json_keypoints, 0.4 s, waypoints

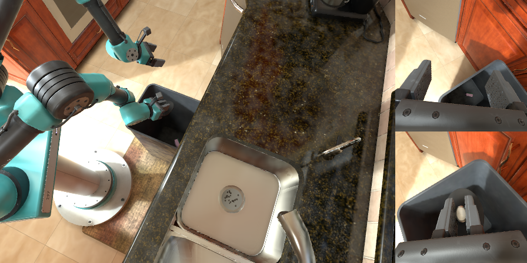R 602 210 710, 68 46 -57, 57 -82 1, 16. L 593 419 821, 74 28 -61, 35 -94 0, 88. Camera 680 -308 1634, 6 37 -93, 99 -12 2
{"right": {"points": [520.7, 154.6, 779.0, 591.8, 224.9, 710.2, 612.2, 195.6, 710.6]}, "left": {"points": [504.0, 385.6, 894.6, 611.7, 368.0, 821.0, 574.3, 469.2, 821.2]}}

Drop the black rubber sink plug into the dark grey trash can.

{"right": {"points": [517.8, 169.1, 718.3, 586.7, 241.3, 649.9, 605.7, 216.3, 649.8]}, "left": {"points": [503.4, 386.7, 894.3, 610.9, 368.1, 820.8, 574.4, 469.7, 820.9]}}
